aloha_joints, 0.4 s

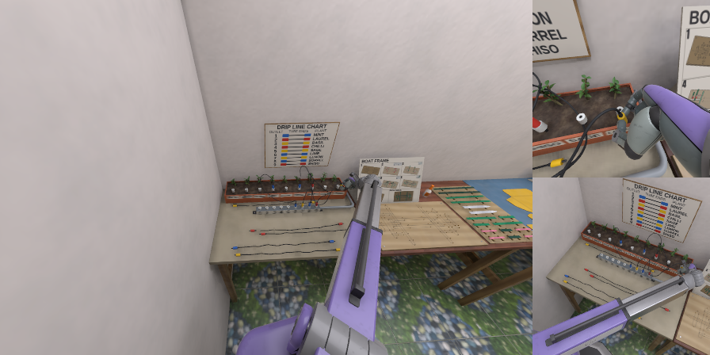R joints 45 81 284 39 -56 -7, 731 -492 116, 28 53 -80, 77 -62 -14, 0, tips 17 40 103, 19 62 104, 7 32 69, -8 29 64, -17 31 56. Torso joints 704. Base. Camera 39 150 894, 74 -17 -65, -23 -97 0
[0.790, 1.416, 0.284, 0.673, -0.979, -0.115, 0.00, 0.017, 0.040, 0.103, 0.019, 0.062, 0.104, 0.007, 0.032, 0.069, -0.008, 0.029, 0.064, -0.017, 0.031, 0.056, 0.704, 0.000, 0.000, 0.000]

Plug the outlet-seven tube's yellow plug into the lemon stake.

[0.795, 1.392, 0.316, 0.841, -1.001, -0.080, 0.00, 0.021, 0.060, 0.088, 0.022, 0.044, 0.093, 0.007, 0.033, 0.069, -0.008, 0.028, 0.062, -0.016, 0.031, 0.057, 0.704, 0.000, 0.000, 0.000]
